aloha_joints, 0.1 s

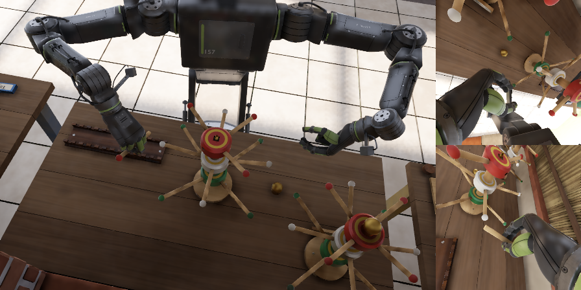R joints 79 75 -68 122 92 -68 -7, 410 -255 267, 3 -12 -99, 61 79 -7, 7, tips 15 36 124, 24 58 126, 6 59 125, -10 42 56, -22 42 51. L joints 106 76 -111 102 135 -80 76, 361 249 277, -45 -87 -21, -27 -10 96, 30, tips 15 -24 125, 23 -69 125, 6 -69 125, -10 -40 66, -22 -39 59. Torso joints 427. Base. Camera 893 -44 1073, -52 3 -85, -2 100 5
[1.850, 1.319, -1.936, 1.775, 2.352, -1.398, 1.318, 0.32, 0.015, -0.024, 0.125, 0.023, -0.069, 0.125, 0.006, -0.069, 0.125, -0.010, -0.040, 0.066, -0.022, -0.039, 0.059, 1.377, 1.305, -1.193, 2.129, 1.602, -1.179, -0.130, 0.07, 0.015, 0.036, 0.124, 0.024, 0.058, 0.126, 0.006, 0.059, 0.125, -0.010, 0.042, 0.056, -0.022, 0.042, 0.051, 0.427, 0.000, 0.000, 0.000]

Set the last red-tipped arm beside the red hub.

[1.853, 1.319, -1.934, 1.775, 2.353, -1.402, 1.320, 0.32, 0.015, -0.024, 0.125, 0.024, -0.069, 0.126, 0.006, -0.069, 0.125, -0.010, -0.040, 0.066, -0.021, -0.039, 0.059, 1.478, 1.118, -1.205, 2.096, 1.471, -1.266, 0.124, 0.00, 0.017, 0.049, 0.120, 0.023, 0.052, 0.123, 0.006, 0.053, 0.123, -0.010, 0.042, 0.057, -0.021, 0.041, 0.051, 0.425, 0.000, 0.000, 0.000]
